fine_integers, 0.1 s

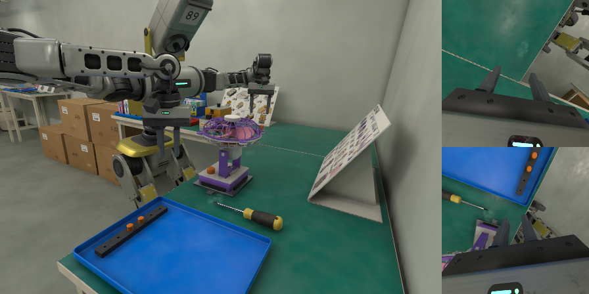R 329 -241 166, 0 1 -100, -74 -67 0, 26. L 287 315 201, 0 -1 -100, -93 -37 0, 61. Base. Camera 769 -602 375, -57 75 -33, 79 61 3
32862,-24119,16645,-28627,12771,99,2630,28701,31513,20105,25937,-17675,98,6064,0,0,0

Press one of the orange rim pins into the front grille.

33351,-28047,13192,-28485,13245,-76,2630,28714,31500,20074,25939,-17664,103,6064,1,3,2
